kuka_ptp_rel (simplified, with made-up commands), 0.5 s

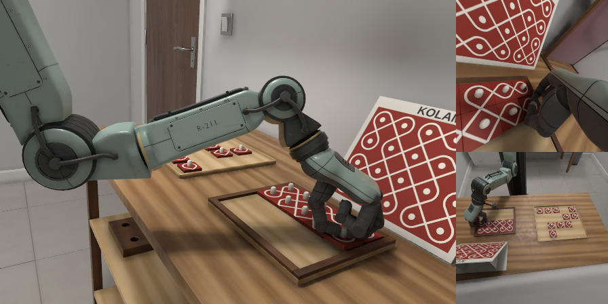R joints 35 14 97 -20 -77 25, 536 -382 23, -2 -7 -100, 47 -88 5, 0, tips 23 42 128, 25 69 130, 8 54 76, -13 52 67. Torso joints 583. Base. Camera 13 -619 340, 66 68 -31, 73 -68 7

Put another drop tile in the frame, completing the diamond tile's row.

PTP_REL {A1 0.59, A2 0.75, A3 -1.39, A4 1.58, A5 -0.16, A6 -0.06}
